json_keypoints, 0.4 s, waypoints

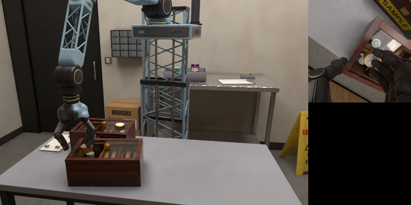R 773 -93 953, -1 1 -100, -75 66 1, 62, tips 0 -43 176, 30 42 178, 0 42 178, -30 40 178. Base. Camera 1521 530 1394, -90 -34 -28, -35 94 0
{"arm": {"points": [774.9, -93.8, 1072.7, 804.1, -119.8, 952.1, 742.5, -66.2, 953.2], "thumb": [0.0, -43.5, 176.2], "index": [30.3, 41.6, 178.0], "middle": [0.0, 41.5, 177.7], "ring": [-30.3, 40.4, 178.3]}, "base": [0.0, 0.0, 0.000]}

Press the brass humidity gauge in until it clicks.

{"arm": {"points": [775.2, -94.0, 1057.7, 805.0, -119.4, 937.5, 745.0, -67.2, 937.9], "thumb": [0.0, -43.2, 176.0], "index": [30.3, 39.7, 177.7], "middle": [0.0, 40.7, 177.5], "ring": [-30.3, 39.7, 177.8]}}
